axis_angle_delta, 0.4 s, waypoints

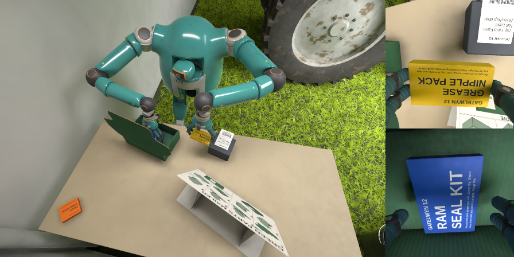R 419 -178 49, 21 -7 -98, 35 94 1, 106, tips 0 -62 145, 12 61 146, -12 60 146. L 461 108 192, 0 0 -100, 34 94 0, 95, tips 0 58 146, 12 -55 147, -12 -55 147. Base. Camera 900 121 898, -56 -7 -83, -12 99 0

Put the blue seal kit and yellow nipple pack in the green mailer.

right position: -1.5 -3.2 6.6; rotation: -0.31 0.74 -0.60 0.4; gripper: 10.7; thumb: 0.0 0.0 0.0; index: 0.0 0.0 0.0; middle: 0.0 0.0 0.0
left position: -0.3 -1.9 -0.3; gripper: 8.0; thumb: 0.0 -0.7 0.1; index: 0.0 0.5 0.0; middle: 0.0 0.6 0.0
base: 0.0 0.0 0.0
